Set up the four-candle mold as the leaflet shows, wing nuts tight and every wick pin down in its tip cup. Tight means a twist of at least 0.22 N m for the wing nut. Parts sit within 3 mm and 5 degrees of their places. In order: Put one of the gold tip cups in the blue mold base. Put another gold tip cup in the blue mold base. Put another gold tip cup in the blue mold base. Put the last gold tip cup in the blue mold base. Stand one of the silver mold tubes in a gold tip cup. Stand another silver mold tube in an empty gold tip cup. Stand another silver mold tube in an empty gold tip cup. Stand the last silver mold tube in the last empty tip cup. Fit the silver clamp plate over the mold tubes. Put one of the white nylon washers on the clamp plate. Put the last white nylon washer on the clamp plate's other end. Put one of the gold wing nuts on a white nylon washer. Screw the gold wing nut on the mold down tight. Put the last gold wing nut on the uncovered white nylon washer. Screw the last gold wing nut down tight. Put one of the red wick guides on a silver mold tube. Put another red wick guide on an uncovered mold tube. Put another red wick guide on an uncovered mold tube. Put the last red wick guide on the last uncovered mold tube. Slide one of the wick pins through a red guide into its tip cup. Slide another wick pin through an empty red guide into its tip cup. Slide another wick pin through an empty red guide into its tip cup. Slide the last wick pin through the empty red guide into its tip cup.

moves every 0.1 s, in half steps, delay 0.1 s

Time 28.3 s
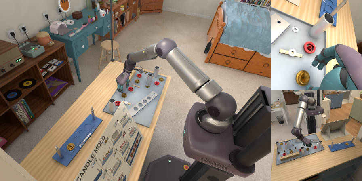C544 R494703461508599509435512425042t515518624i524575626m506575625r490540566l479539560e545595422

R502554498
R502560500
R500556500
R502548498
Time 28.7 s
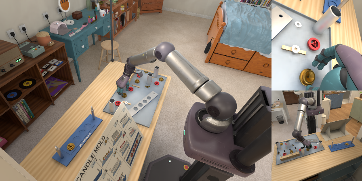C544 R494712461508599509435512425042t515518624i524575626m506575625r490540566l479539560e544601424

R502530498
R502514498
hold
hold
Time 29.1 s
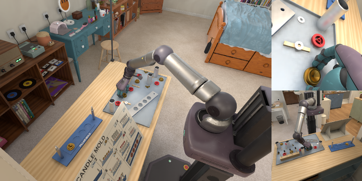C544 R494717461508599509435512425042t515518624i524575626m506575625r490540566l479539560e544606424

hold
Rt500506500i500494500m500495500
hold
Ri500494500m500495500
Rt500504500i499500500m500495500
Rt500501500i499498500m500499500
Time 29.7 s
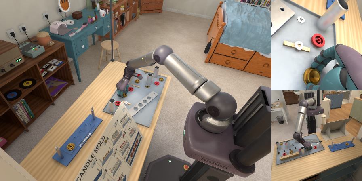C544 R494717461508599509435512425032t515523624i524570626m506570626r490540566l479539560e544606424

Rt500505499i499496499m500498499r500500499l500500499
Rt500510498i500493499m500496498r500500497l500500497
Rt500508499i500495499m500497499l501500497
Rt500508498i500495499m500496499r500500497
Rr500500497l501501498
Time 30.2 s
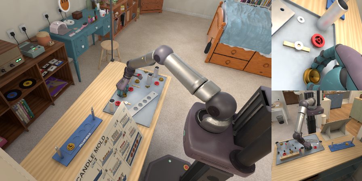C544 R494717461508599509435512425030t515524624i524568625m506569625r490540563l479539557e544606424

Rl500500498
Rr500500497l500500498
Rt501508499r500500497l500500498
Rl500501498
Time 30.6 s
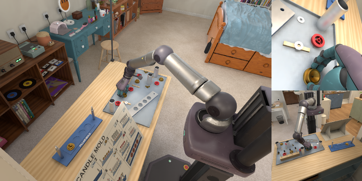C544 R494717461508599509435512425029t515524624i524568625m506569625r490540560l479539555e544606424

Rt501510498i499495499m500495498r500501497l500501498
Rt501511498l500501498
R502498498
Rm500494499r499501499l500501499
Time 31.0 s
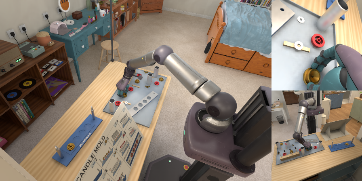C544 R494717461508599509435512425029t515524624i524568625m506569625r490541557l479541552e544606424

hold
R502498498
Rm499494498r500502499
hold
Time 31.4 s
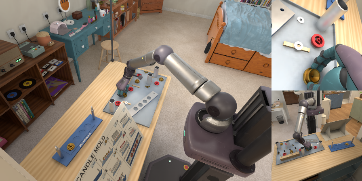C544 R494717461508599509435512425028t515525624i524567625m506569626r490543556l478542551e544605424

hold
R502470500
R502438498500502500500
R497400494500504502500t500506498i500497499m501496498e510422484
R494382487500508502500t500503500i500496500m501498500e512406476
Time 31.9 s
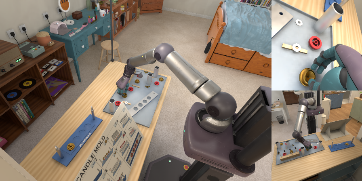C544 R494711461508599509435512425016t516533623i523564625m505564624r490543556l478542551e544602424

R480382465500510500500t500502500i500497500m500498500e506402463
R464392441500512500500t499498502i500498501m500498502r500497510l501497508
R449408419500514500500t499499502i500497501m500498502
R441422408500514500500t499500501m500497501
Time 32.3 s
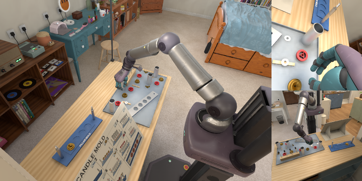C544 R490693455508599509430512429014t515533624i523561625m506562625r490541561l479539555e545586418

R454446426500512500500t500504500i500495500m500495500
Rt500505500i500494500m500494500r500500501
Rt500504500i500494500m500495500
Rt500504500i500494500m500494500
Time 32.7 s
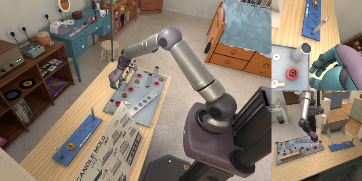C544 R483684444509599509426512434005t515536624i523556626m506557626r490540566l479539559e543576409

Rt500504500m500494500
R505504503t500494500i500507500m500508500
R517522520500496500500t500480500i501521500m500522500
R533546539500490500500t500480500i501523500
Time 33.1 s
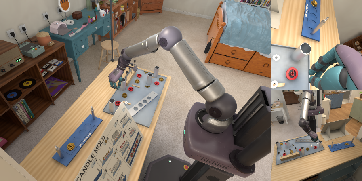C544 R483685444509599508426512434004t515536624i523555626m506557626r490540566l479539559e543576409

R548570561500486500500m500514500
R556582572500484500500i499507499
R556580572500484500500
R548568559500486500500
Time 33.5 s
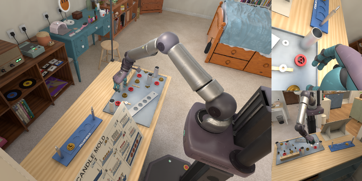C544 R490696454508599509431512428041t515519624i524575626m506575626r490540566l479539559e543585416

R530544538
hold
hold
R504500499
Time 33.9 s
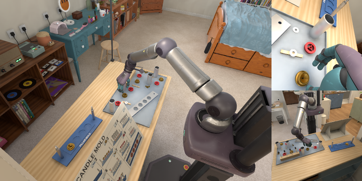C544 R495703461508599509435512425042t515518624i523576625m506575626r490540566l479539559e544594421

hold
hold
R502510500e503510506
R502528498e502524512
R502546498
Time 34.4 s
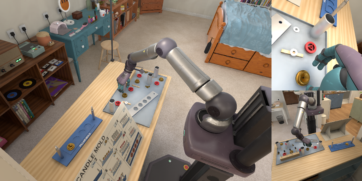C544 R495704461508599509435512425042t515518624i523576625m506575626r490540566l479539559e545595422

R500556500
R502558498
R502552498
R502538498
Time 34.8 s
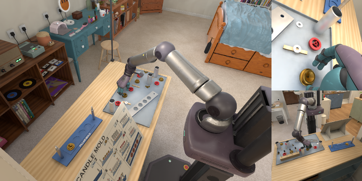C544 R495712461508599509435512425042t515518624i523576625m506575626r490540566l479539559e544601424

hold
hold
hold
hold
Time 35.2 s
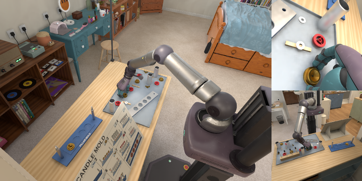C544 R495717461508599509435512425042t515518624i523576625m506575626r490540566l479539559e544605424

Rt500506500i500496500m500494499
hold
Ri500496500m500494500
Rt500505500i500496500m500501500
Rt500499500i500496500
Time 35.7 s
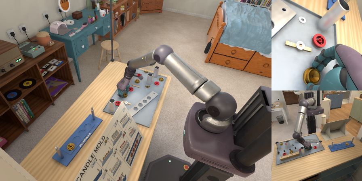C544 R495717461508599509435512425032t515524625i523571625m506571626r490540566l479539559e544605424

Rt500499500i500499500
Rt500504499i500499500m500496500
Rt501509498i500498499m500494499r500500497l500501498
Rt500506499i500499500m500496500l501500497
Rt500506499i500498499m500497499r500500497
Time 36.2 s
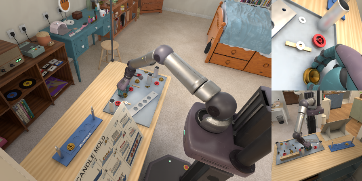C544 R495717461508599509435512425030t515525624i524570625m506570625r490540564l479539558e544605424

Rt500506499i500497500m500496499r500500497l500500498
Rt500508498r500500497l500500498
Rm500495499l500500498
Rr500500497l501501498
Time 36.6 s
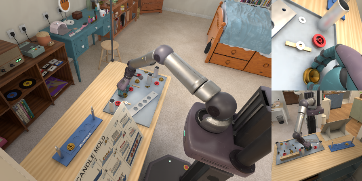C544 R495717461508599509435512425030t515525624i524569625m506570625r490540561l479539556e544605424

Rt501509498i499496499m500494498l501501498
Rt501511498i499495499m500493498r500501497l500501498
hold
R502498498l500501499
Rr500501499l500501499
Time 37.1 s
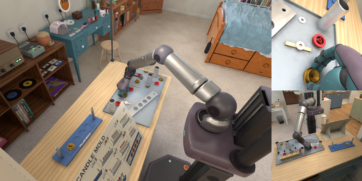C544 R495717461508599509435512425029t515525624i523569625m506570626r490541558l479540552e544605424

hold
hold
Ri500497499m500493497r499501499l500501499
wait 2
R502498500t501507499i500499500m499494498r500501500
hold
